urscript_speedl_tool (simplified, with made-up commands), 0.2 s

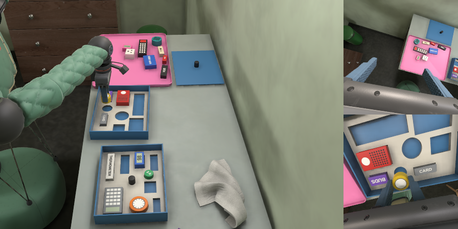R -241 888 1158, 0 100 0, 2 0 -100, 36. L -329 488 1804, 43 90 6, 14 0 -99, 110. Base. Camera 966, 1 65 76, 100 -2 0

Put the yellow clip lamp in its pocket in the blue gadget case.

right: speedl(in_tool([-0.002, -0.004, 0.060, 0.00, 0.00, 0.00]), a=5)
right: rq_move(195)
left: speedl(in_tool([-0.001, 0.000, -0.002, 0.00, 0.00, 0.00]), a=5)
left: rq_move(0)
set_base([0.000, 0.000, 0.00])
